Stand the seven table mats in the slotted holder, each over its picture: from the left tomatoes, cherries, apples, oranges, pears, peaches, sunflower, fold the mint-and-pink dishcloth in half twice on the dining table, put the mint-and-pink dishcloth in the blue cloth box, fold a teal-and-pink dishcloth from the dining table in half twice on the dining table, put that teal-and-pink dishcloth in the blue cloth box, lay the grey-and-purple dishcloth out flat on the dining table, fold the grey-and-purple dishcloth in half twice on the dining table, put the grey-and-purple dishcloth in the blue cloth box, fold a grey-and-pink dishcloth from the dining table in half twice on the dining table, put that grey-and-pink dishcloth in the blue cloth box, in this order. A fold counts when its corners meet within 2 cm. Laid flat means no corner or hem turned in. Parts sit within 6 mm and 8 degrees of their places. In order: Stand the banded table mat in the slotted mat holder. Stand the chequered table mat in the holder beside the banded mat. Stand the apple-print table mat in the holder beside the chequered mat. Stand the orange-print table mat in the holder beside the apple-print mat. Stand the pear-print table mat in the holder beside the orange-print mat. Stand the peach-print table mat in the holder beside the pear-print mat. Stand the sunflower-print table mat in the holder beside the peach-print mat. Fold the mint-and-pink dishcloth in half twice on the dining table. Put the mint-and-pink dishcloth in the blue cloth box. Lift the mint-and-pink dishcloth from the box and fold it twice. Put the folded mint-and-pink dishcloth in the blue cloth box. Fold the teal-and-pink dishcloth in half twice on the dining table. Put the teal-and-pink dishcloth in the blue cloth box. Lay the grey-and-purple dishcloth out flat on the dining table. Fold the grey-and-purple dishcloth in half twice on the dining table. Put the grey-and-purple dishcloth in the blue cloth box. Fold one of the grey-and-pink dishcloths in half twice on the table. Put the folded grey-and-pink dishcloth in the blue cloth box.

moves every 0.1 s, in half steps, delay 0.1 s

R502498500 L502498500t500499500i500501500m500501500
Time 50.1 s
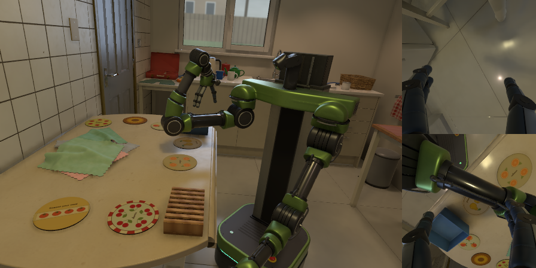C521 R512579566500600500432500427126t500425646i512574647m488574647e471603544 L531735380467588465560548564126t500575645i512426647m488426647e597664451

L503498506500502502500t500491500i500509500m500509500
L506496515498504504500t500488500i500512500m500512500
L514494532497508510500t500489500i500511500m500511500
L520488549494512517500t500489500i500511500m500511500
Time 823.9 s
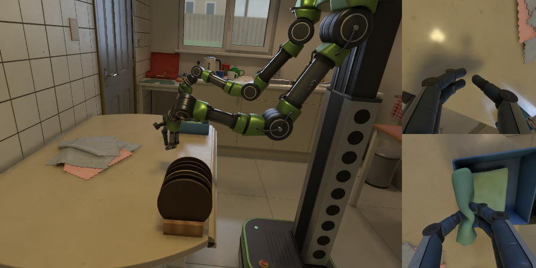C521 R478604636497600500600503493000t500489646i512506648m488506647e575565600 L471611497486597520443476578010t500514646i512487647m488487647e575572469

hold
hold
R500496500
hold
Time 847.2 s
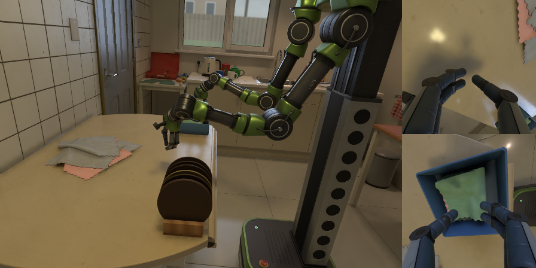C521 R502611636486599502597514483036t500473646i512526647m488527647e601577591 L471611497486597520443476578010t500514646i512487647m488487647e575572469

R469522524502500514500t500503499i500497499m500497499
R464526530504500517500t500511496i500492497m500492497
R462528532504500517500t500503499i500498499m500498499
R460526531504500517500t500511497i500491498m500491498
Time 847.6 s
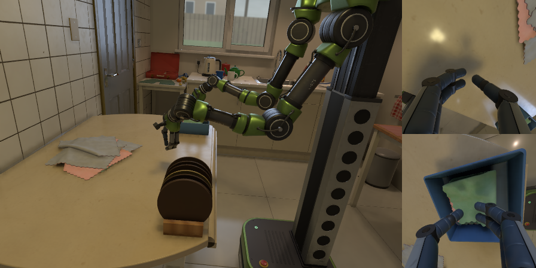C521 R495616641478597504596523483012t500486643i512515645m488516645e599577593 L471611497486597520443476578010t500514646i512487647m488487647e575572469

R460526531504500519500t500514494i500488496m500488496
R466528528502500516500t500518491i500485494m500485494
R475526523502500514500t500492504i500505503m500504503
R484524514
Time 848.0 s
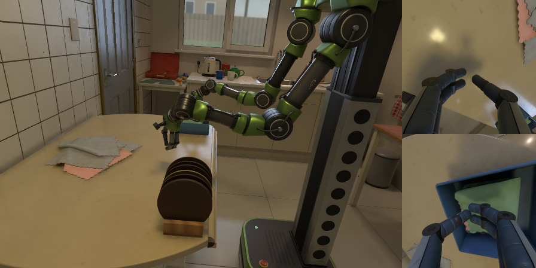C521 R489620646470595505594531483000t500498639i512505642m488506642e596575595 L471611497486597520443476578010t500514646i512487647m488487647e575572469

R493522505t500487506
R498520500
R500520500
R504516500m500501500
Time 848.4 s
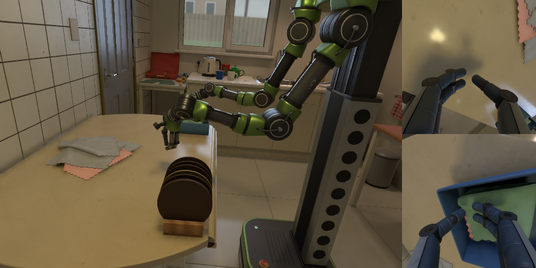C521 R487624647467594506593534484013t500484645i512515647m488514647e596575596 L471611497486597520443476578010t500514646i512487647m488487647e575572469

R508512503
R510506503
R512502503
R512500503
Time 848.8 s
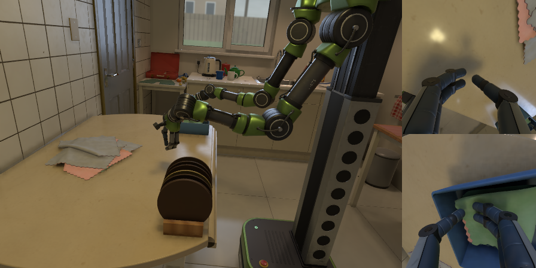C521 R488627648467594506593534484014t500484646i512515647m488515647e596575596 L471611497486597520443476578010t500514646i512487647m488487647e575572469

R511500505
R511500505
R509496505
R508486501500500498500
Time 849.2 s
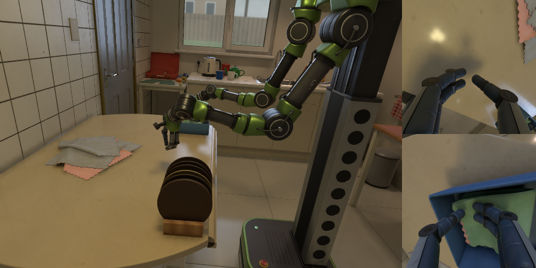C521 R490627649467594506593534484014t500484646i512515647m488515647e597576596 L471611497486597520443476578010t500514646i512487647m488487647e575572469

R504474498499500494500
R502466496499500492500
R501460494497500490500
R501458494497500490500
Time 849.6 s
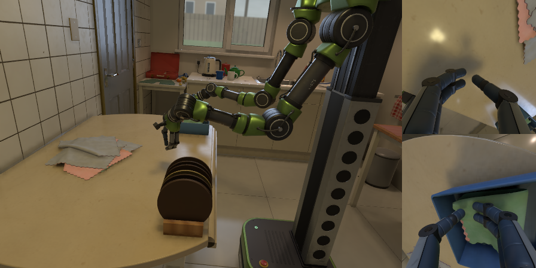C521 R490623649470595505594531484014t500484646i512515647m488515647e596575596 L471611497486597520443476578010t500514646i512487647m488487647e575572469

R501460494497500490500
R500466496499500492500
R500474496
R502484498500500496500
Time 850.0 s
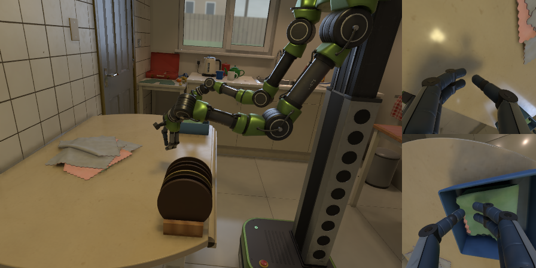C521 R490617648475597504595525483014t500484646i512515647m488515647e594574597 L471611497486597520443476578010t500514646i512487647m488487647e575572469

R502492498
hold
hold
R499494494500498500500 Lt500502500i500498500m500498500
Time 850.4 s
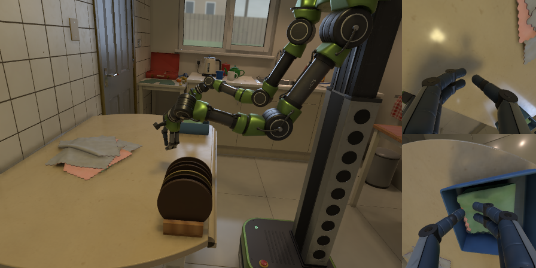C521 R490616648477597504596524483014t500484646i512515647m488515647e593574597 L471611497486597520443476578010t500514646i512487647m488487647e575572469

R497488488500496500500 L502500498500500502500
R491476477500490502500 L504502498502498502500t500502500
R486470464500486502500 L504502497504498502500
R476468447500480502500 L504504497504496502500
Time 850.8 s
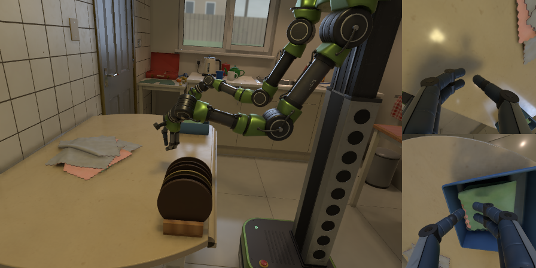C521 R489613645476597503596524488014t500484646i512515647m488515647e593574597 L471611497485597520443475578014t500516646i512485647m488485647e576572469

R468474430500478502500 L504504497503498504500
R460486415500476502500 L504504497503496504500
R455494404500478502500 L504504497
R452500397500478502500 L504504497504496502500
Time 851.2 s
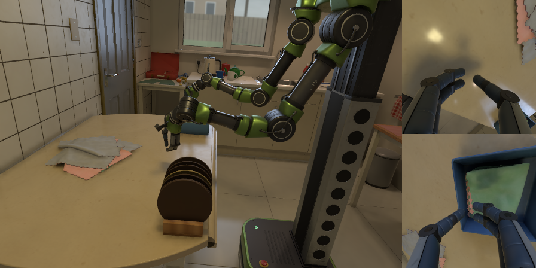C521 R482610632475597500597525501014t500484646i512515647m488515647e590573594 L471612496483596522442472576014t500516646i512485647m488485647e578573469

R452500395500478502500 L506504497504498502500
R452502395500478502500 L506504497505498505500
R455504394500478502500 L504504498505496505500
R456506394500480502500 L504504498
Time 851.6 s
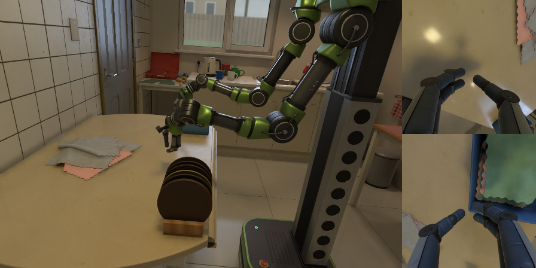C521 R473611614475597497596526513014t500484646i512515647m488515647e586572591 L472613496480595524441469575014t500516646i512485647m488485647e580574468

R458508394500482502500 L504504498504496502500
R460510394500484502500 L506504497504498502500
R463512393498484502500 L506504497503498504500
R463512393498484502500 L506504499503498504500
